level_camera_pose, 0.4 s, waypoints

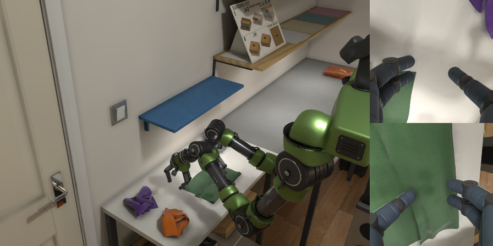R 159 1045 1340, 31 92 -25, 71 -39 -58, 39, tips 0 -29 145, 12 28 147, -12 28 147. L -27 1039 1276, -16 98 7, -89 -18 42, 43, tips 0 31 145, 12 -29 146, -12 -30 147. Camera 1093, 1 50 87, 100 -1 0
R540761585531592475571461442039t500500500i500500500m500500500 L493760569484598507411482542043t500500500i500500500m500500500

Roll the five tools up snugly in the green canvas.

R542759602512598487558482421040 L499760569491600503406490531044t500499500m500501500
